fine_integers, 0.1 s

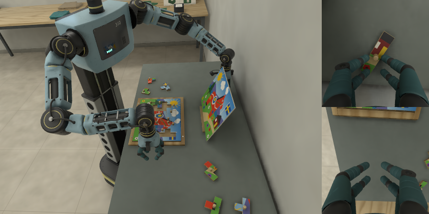R 464 -248 130, 0 0 -100, 84 55 0, 24, tips 18 -20 131, 19 20 131, -19 19 131, -19 -19 131. L 508 451 26, 0 0 -100, -58 81 0, 24, tips 19 20 131, 19 -20 131, -19 -20 131, -19 20 131. Base. Camera 832 -630 855, -46 59 -67, 83 55 -8
46415,-24786,12981,14919,27606,-14,2370,1833,-2005,13071,1857,1985,13077,-1857,1939,13075,-1857,-1941,13096,50788,45088,2558,-9629,29858,-15,2398,1899,1968,13097,1857,-2050,13141,-1857,-2003,13097,-1857,1958,13065,0,0,0

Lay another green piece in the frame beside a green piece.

46422,-24780,12982,14924,27614,4,2398,1832,-1999,13070,1857,1976,13072,-1857,1890,13004,-1857,-1976,13106,50793,45113,2585,-9627,29855,-13,1318,1899,1468,13097,1857,-1450,13041,-1857,-1503,13097,-1857,1558,13065,1,2,-2
